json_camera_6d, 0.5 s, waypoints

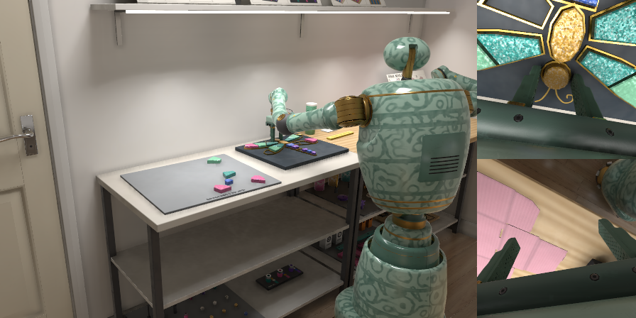R 939 -191 2067, -1 95 33, -22 32 -92, 110. L 190 -99 2135, 0 95 32, -79 20 -58, 43. Base. Camera 638, 0 -95 -32
{"right": {"position": [0.939, -0.191, 2.067], "rotation": [0.975, 0.079, -0.207, -0.221, 0.317, -0.922], "gripper": 0.110}, "left": {"position": [0.190, -0.099, 2.135], "rotation": [0.612, 0.255, -0.748, -0.791, 0.198, -0.579], "gripper": 0.043}, "base": [0.000, 0.000, 0.000]}

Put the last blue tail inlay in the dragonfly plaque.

{"right": {"position": [0.939, -0.191, 2.068], "rotation": [0.975, 0.079, -0.207, -0.221, 0.317, -0.922], "gripper": 0.110}, "left": {"position": [0.189, -0.114, 2.127], "rotation": [0.613, 0.256, -0.748, -0.790, 0.198, -0.580], "gripper": 0.043}, "base": [0.000, 0.000, 0.000]}
